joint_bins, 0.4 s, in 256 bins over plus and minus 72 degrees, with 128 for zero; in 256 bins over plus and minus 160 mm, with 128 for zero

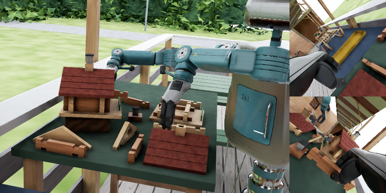R joints 66 68 -49 43 137 -79 -87, 535 -530 98, 27 31 -91, 59 69 42, 15, tips 16 30 124, 21 60 125, 4 60 125. L joints 112 8 -99 89 71 -101 119, 549 45 146, 0 0 -100, -75 -67 0, 28, tips 15 -25 125, 21 -68 125, 4 -68 125. Torso joints 251. Base. Camera 1084 880 497, -45 -85 -27, -89 45 8

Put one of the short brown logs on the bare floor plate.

126 138 123 133 137 126 126 1 128 128 128 128 128 128 128 128 128 128 128 128 128 128 128 128 74 128 128 128 128 128 128 128 128 128 128 128 128 128
